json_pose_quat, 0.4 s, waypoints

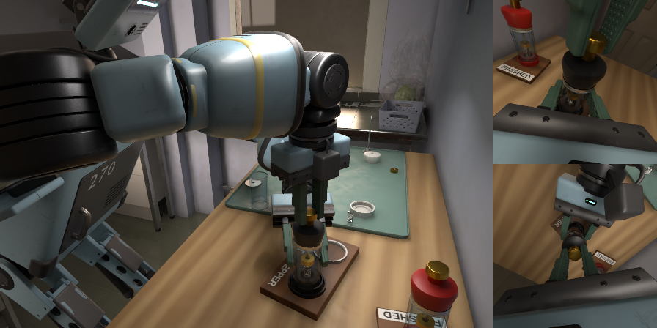R 567 -169 985, 0 0 -100, 75 66 0, 23. L 566 -171 896, 16 -90 -41, -98 -17 0, 46. Base. Camera 579 -619 1272, -22 89 -41, 98 21 -5
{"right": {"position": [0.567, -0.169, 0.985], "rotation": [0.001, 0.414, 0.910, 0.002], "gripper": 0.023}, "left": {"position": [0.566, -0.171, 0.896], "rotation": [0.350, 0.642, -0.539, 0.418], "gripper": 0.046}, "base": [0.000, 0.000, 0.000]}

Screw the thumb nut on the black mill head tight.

{"right": {"position": [0.567, -0.169, 0.983], "rotation": [-0.002, 0.780, 0.626, 0.000], "gripper": 0.015}, "left": {"rotation": [0.349, 0.643, -0.537, 0.419], "gripper": 0.037}}
